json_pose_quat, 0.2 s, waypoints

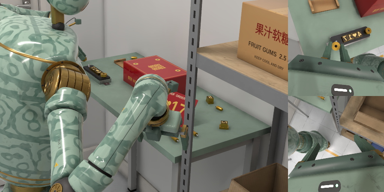R 324 -387 981, 32 43 -84, 80 -60 0, 110. L 305 615 873, 59 -17 -79, -27 -96 0, 25. Base. Camera -57 -1398 1581, 28 87 -40, 95 -30 2
{"right": {"position": [0.324, -0.387, 0.981], "rotation": [0.126, -0.858, -0.430, -0.252], "gripper": 0.110}, "left": {"position": [0.305, 0.615, 0.873], "rotation": [0.044, 0.937, -0.131, 0.319], "gripper": 0.025}, "base": [0.000, 0.000, 0.000]}

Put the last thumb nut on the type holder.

{"right": {"position": [0.324, -0.387, 0.980]}, "left": {"position": [0.315, 0.612, 0.869], "gripper": 0.000}}
